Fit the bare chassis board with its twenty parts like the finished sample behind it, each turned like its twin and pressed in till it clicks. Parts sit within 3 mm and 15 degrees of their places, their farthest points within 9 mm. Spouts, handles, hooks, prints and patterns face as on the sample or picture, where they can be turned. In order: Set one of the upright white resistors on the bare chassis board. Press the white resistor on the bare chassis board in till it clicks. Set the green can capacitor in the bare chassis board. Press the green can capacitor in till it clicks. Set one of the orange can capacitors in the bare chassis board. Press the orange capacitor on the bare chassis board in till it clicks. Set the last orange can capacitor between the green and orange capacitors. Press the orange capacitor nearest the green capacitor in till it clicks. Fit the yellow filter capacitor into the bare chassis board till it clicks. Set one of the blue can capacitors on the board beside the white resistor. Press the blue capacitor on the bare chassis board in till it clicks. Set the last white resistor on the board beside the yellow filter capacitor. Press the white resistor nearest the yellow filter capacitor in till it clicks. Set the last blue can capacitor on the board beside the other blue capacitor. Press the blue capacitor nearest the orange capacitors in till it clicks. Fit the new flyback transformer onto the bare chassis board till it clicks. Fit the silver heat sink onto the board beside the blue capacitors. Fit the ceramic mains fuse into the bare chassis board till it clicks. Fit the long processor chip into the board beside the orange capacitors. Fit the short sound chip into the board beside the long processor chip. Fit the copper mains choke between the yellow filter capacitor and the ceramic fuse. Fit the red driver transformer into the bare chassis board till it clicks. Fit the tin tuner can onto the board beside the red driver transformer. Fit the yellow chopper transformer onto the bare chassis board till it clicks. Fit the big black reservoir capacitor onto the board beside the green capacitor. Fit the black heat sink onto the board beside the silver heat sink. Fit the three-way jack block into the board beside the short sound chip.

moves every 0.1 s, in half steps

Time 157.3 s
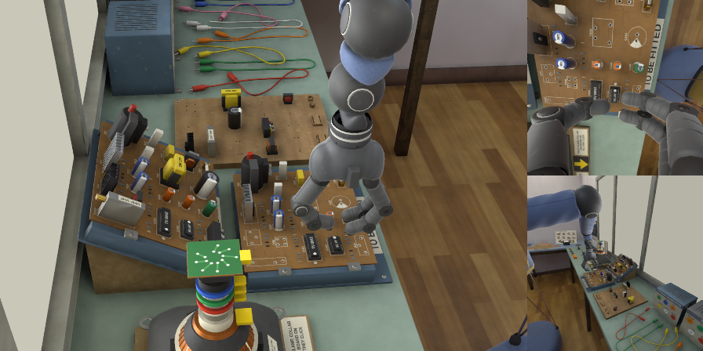C541 R535690442500600500599500513014t500481658i515518660m485518660e550563541

R502476498
hold
R500498498
hold
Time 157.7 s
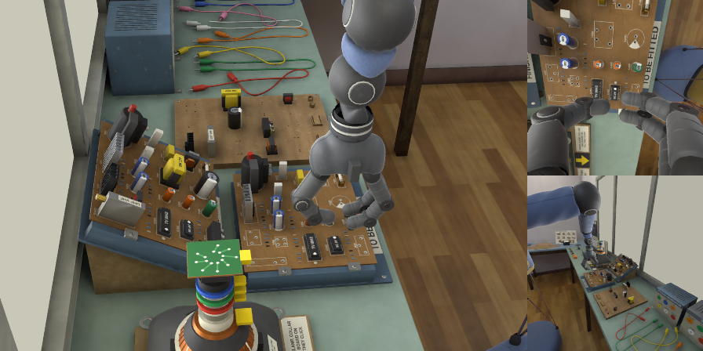C541 R534688442500600500599500513014t500481658i515518660m485518660e551561541

Rt500499501
Rt500491508i500508507m500509507
Rt500472518i500530518m500531518
Rt500445519i500549519m500549519
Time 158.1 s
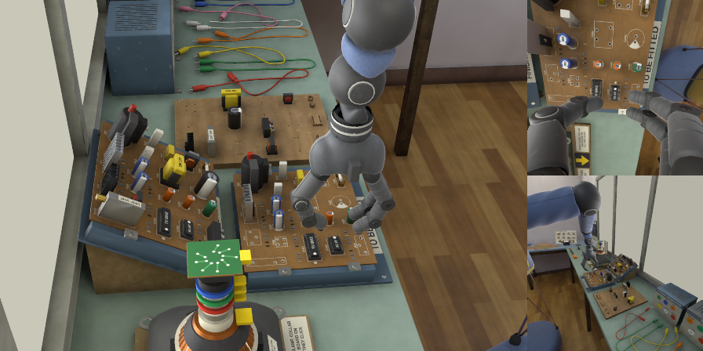C541 R534688442500600500599500513054t500461673i515538675m485538675e551561541

Rt500444510i500556510m500555510
Rt500459500m500537501
Rt500479496i500520497m500521497
Ri500510497m500511497
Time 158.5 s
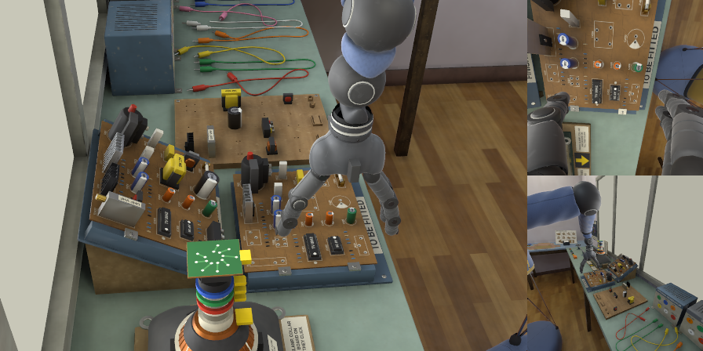C541 R534688442500600500599500513152t500409677i515585679m485586679e551561541

hold
R500496500t500503499i500498499m500498499
R498484508t500512500i500488500m500489500
R493470520t500512500i500488500m500488500
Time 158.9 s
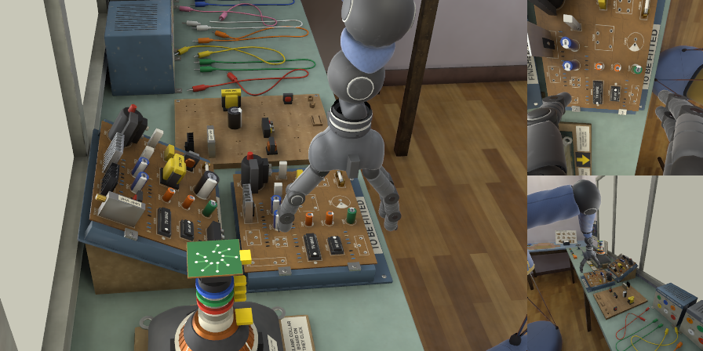C541 R534686444500600500599500513141t500417677i515580679m485581679e551560542

R485466547t500510500i500489500m500489500
R474472574t500507499i500489499m500489499
R467478594t500506500i500489500m500489500
R462482604t500506500i500489500m500489500e531488582
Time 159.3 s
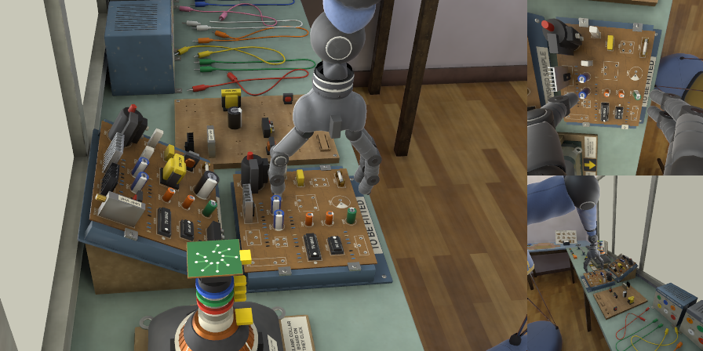C541 R528681459500600500599500513119t500426677i515568678m485568678e556556557

R462484606t500507500i500488500m500488500e535486582
R462482606t500508500i500488500m500489500e537490580
R462482606t500509500i500488500m500488500e536494576
R462480606t500509500i500488500m500488500e538494570
